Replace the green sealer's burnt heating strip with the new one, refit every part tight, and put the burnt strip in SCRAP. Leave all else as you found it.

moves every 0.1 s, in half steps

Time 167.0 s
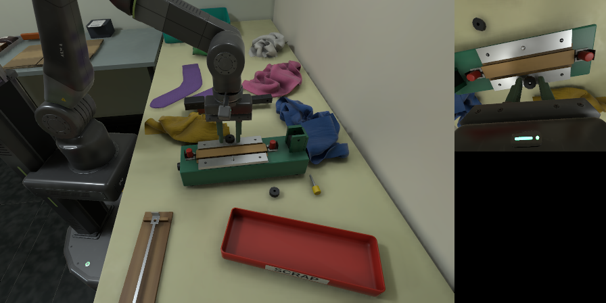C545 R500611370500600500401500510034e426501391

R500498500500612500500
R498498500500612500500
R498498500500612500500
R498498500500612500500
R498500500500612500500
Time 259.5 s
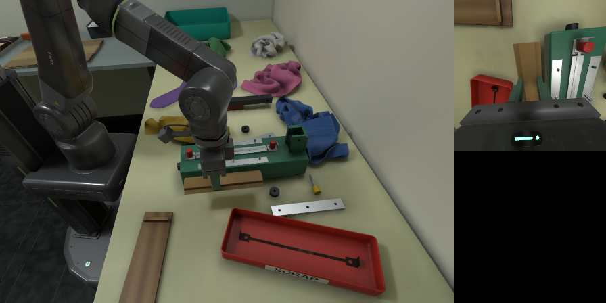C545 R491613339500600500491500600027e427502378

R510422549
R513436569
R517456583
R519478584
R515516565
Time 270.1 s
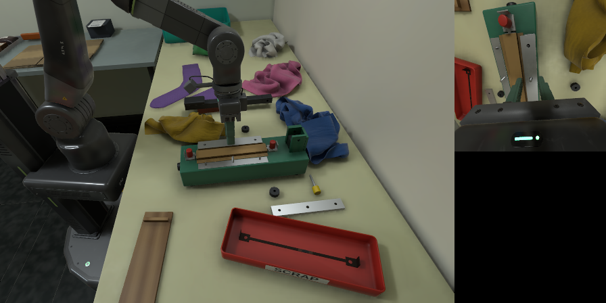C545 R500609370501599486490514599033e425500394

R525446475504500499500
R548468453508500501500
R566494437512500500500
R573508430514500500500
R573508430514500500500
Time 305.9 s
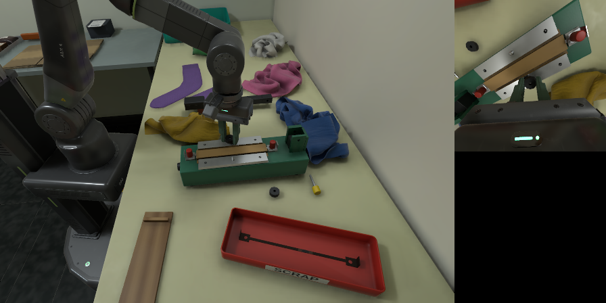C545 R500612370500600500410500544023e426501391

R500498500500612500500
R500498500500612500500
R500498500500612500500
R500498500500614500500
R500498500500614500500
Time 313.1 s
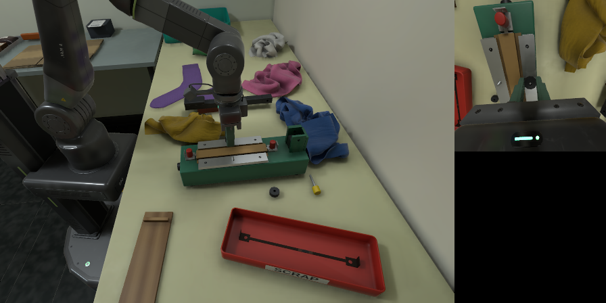C545 R500612370500600500500500600023e426501391

R500500500500614500500
R500500500500614500500
R500498500500616500500
R500498500500616500500
R500498498500616500500
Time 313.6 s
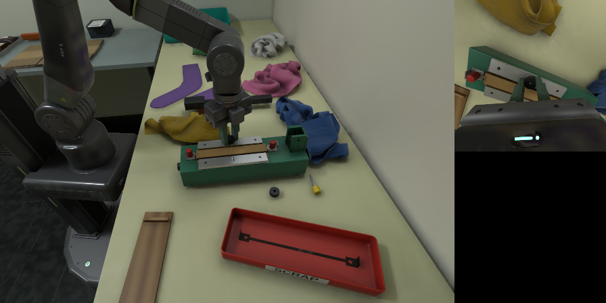C545 R500612370500600500588500547023e427501391

R500500498500614500500
R500500498500614500500
R500500498500610500500
R500498498500600500500
R500498498500586500500
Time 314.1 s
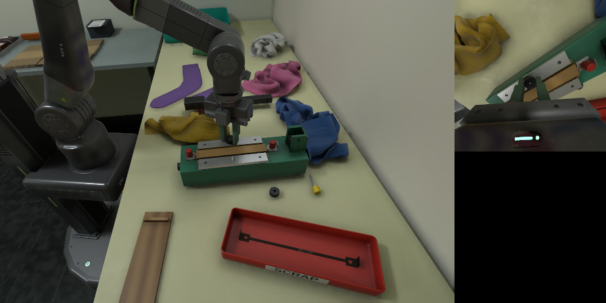C545 R500612370500600500587500452023e427501391

R498498498500574500500
R498498498500562500500
R498498500500550500500
R498498500500536500500
hold
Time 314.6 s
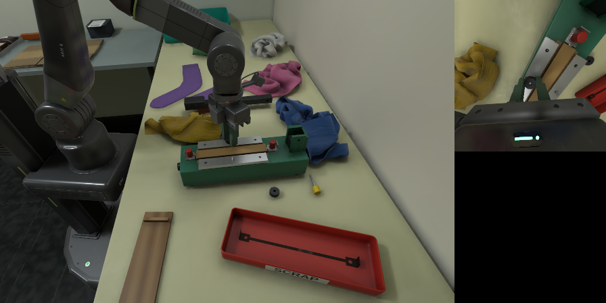C545 R500612370500600500559500419023e427501391

hold
hold
R500498500500504500513
hold
hold
R498500500
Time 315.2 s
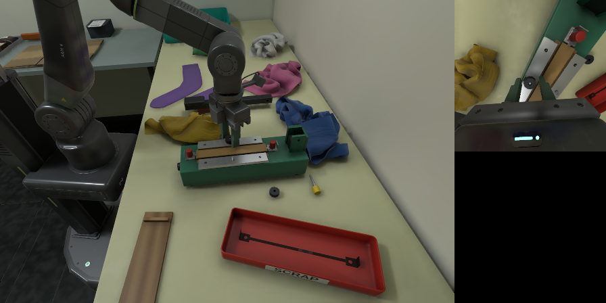C545 R500612370500600500558500418036e427501391

hold
hold
hold
hold
R498484500
R498466498500500500503
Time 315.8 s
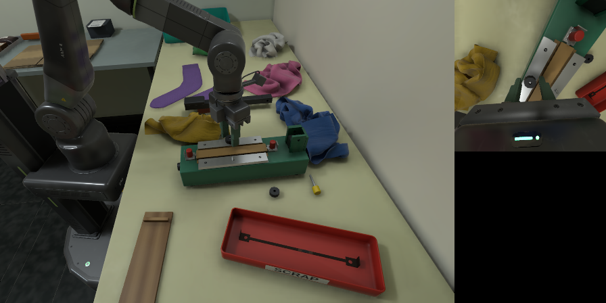C545 R500610370500600500557500418036e426501391

R501450496500496500500
R505446491500486500500
R516464480500462500500
R528488466500438500503
R539504457500420500500
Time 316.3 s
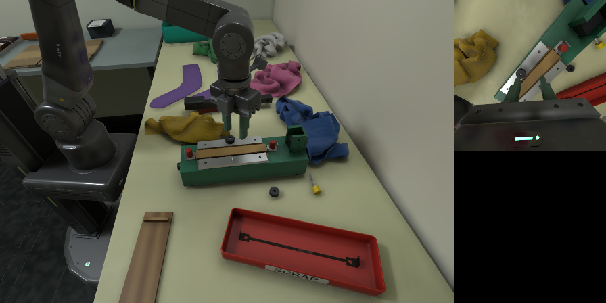C545 R505602364500600500582500443039e425500389

R542508450500412500500
R544508448500410500500
R544508450500410500500
R542508452500408498500
R542510450500408498500
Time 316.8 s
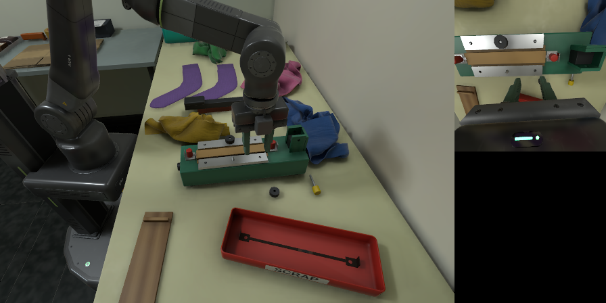C545 R517604351500600500597500524039e438507383

R542514450500410500500
R540520452500414500500
R533530461500430498500
R522542471500446498500
R514558482498464500500
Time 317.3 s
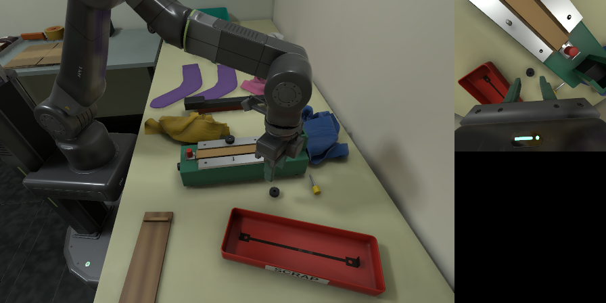C545 R527613340500600500562500578039e449516377

R509566489498478500500
R503556496500488500500
R500538498
R498518500
R498504502
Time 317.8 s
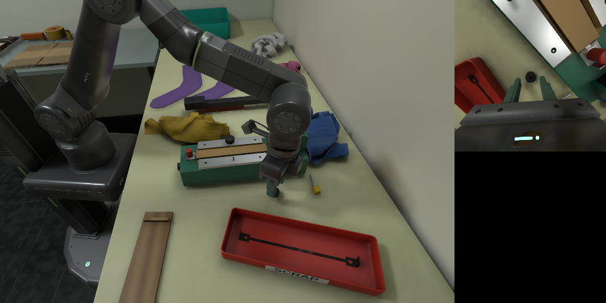C545 R527624339499600500556500583039e455521375

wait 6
R498498502
hold
hold
hold
R498512500
R498526500
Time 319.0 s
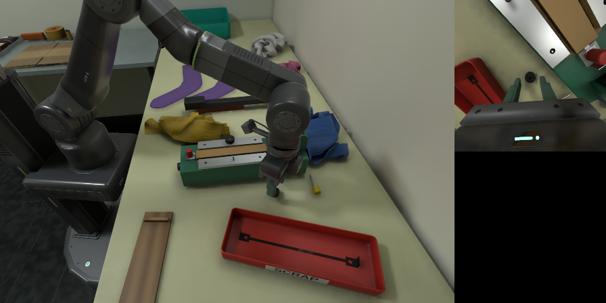C545 R527625339500600500556500583039e455521375

R498530500
R498526500
R498514502
hold
hold
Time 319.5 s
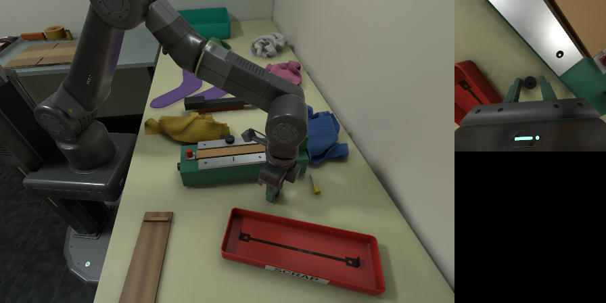C545 R527631339500600500556500583039e457523374

R498498500500500498461
hold
hold
hold
hold
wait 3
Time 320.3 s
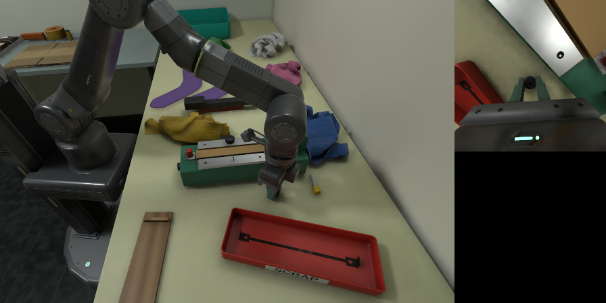C545 R527631339500600500556500583023e457523374

R500482500
R500462500
R496434503500498500500
R494416503500494500500
R489414506500482500500
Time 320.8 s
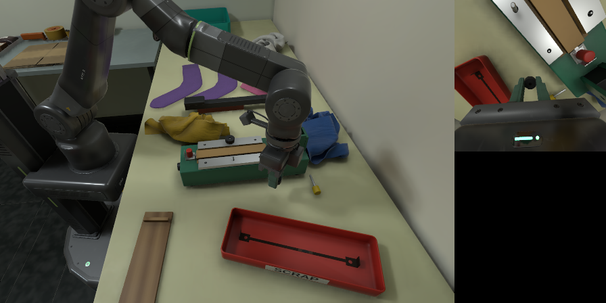C545 R527616339501600500553500585023e452518375

R483426508500470500500
R476442515500452502500
R466456519500436502500
R458470522500420500500
R453482526500410500500
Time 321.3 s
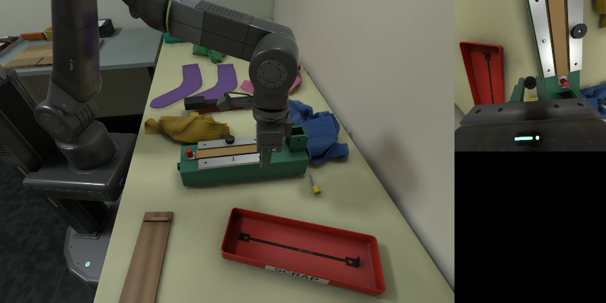C545 R519603344500600500498500600023e442510379

R451490529500404500500
R451492527500404500500
R449494527500404500500
R451496527500404500500
R457502524500414500500
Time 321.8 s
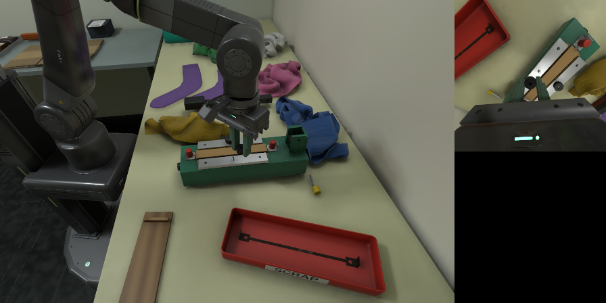C545 R506602351500600500421500561023e430503383

R462510519500428500500
R476522513500454500500
R489528506500480500500
R496520503
hold
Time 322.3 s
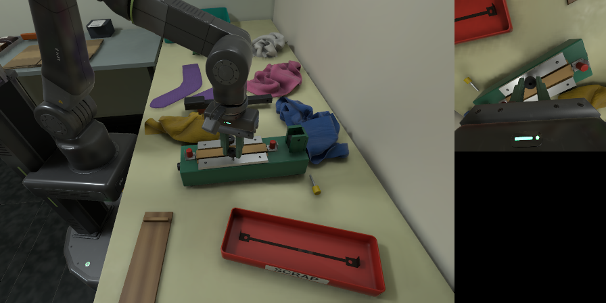C545 R501607353500600500407500536023e428502384

R498498500
hold
hold
R498502500
R498506500
R498508500
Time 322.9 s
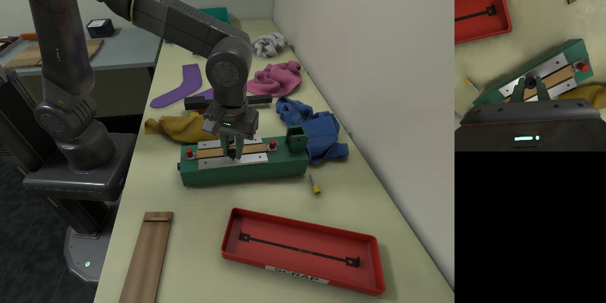C545 R501608353500600500407500536023e428502384

R498510500
R498510500
R498510500
R498506500
R498502500
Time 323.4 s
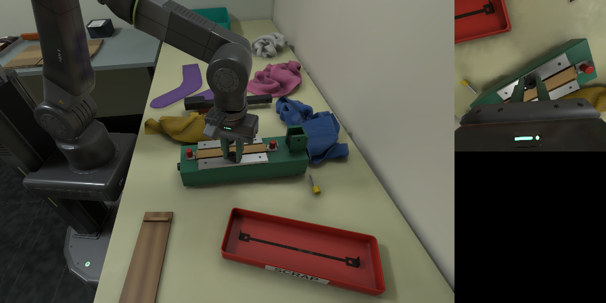C545 R501611353500600500407500536023e430503384

hold
hold
R498500500500548500500
R498500500500596500500
R498500500500612500500
R498500500500614500500
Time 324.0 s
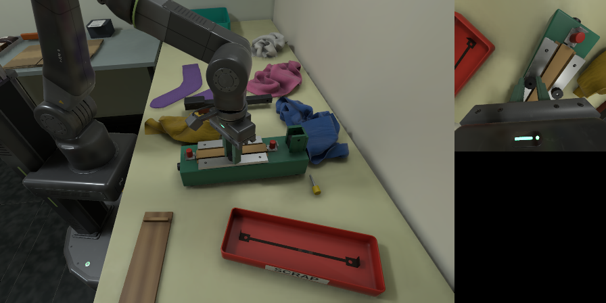C545 R501611353500600500449500586023e430503384

R498500500500616500500
R500500500500616500500
R500500500500614500500
R500500498500614500500
R500500498500616500500
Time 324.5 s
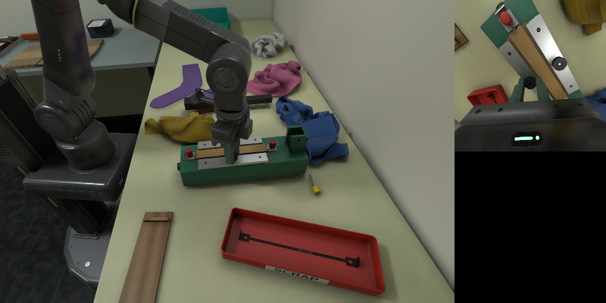C545 R501611353500600500552500585023e430503384

R500500498500616500500
R498500498500616500500
R498500498500616500500
R498500498500616500500
R498500498500614500500
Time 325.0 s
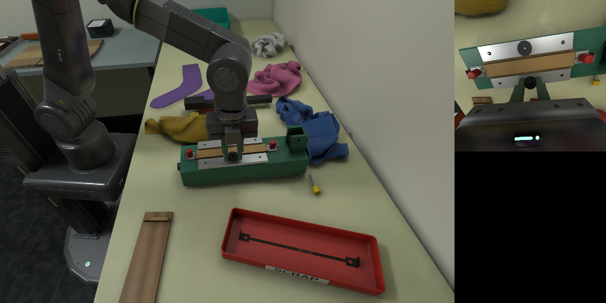C545 R502611353500600500600500493023e430503384

R498500498500614500500
R498500498500616500500
R498500498500616500500
R498500498500616500500
R496500499500616500500
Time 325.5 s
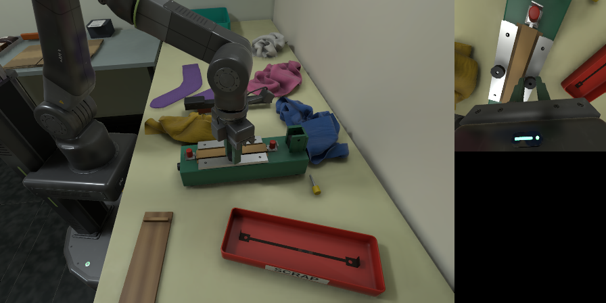C545 R502611353500600500541500409023e430503384

R496500499500608500500
R496500499500566500500
R496500499500524500500
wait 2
R496500499500498500511
hold
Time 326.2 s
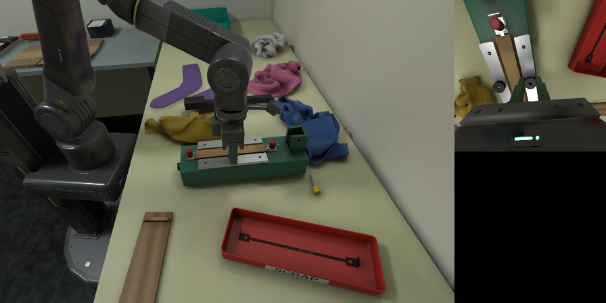C545 R502611353500600500501500400023e430503384

hold
hold
hold
R500498500500500500500
R500498502500492500500
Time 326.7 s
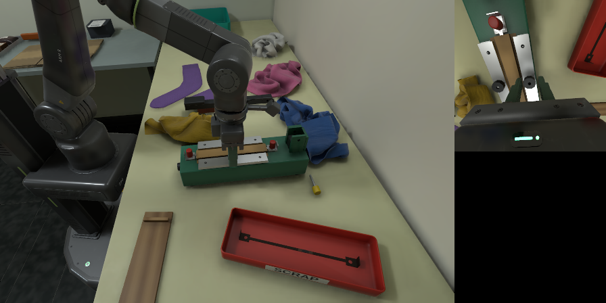C545 R502611353500600500502500400034e430503384

R498498502500452500500
R498498502500412500500
R498498502500392500500
R498500502500388500500
R498500500500388500500
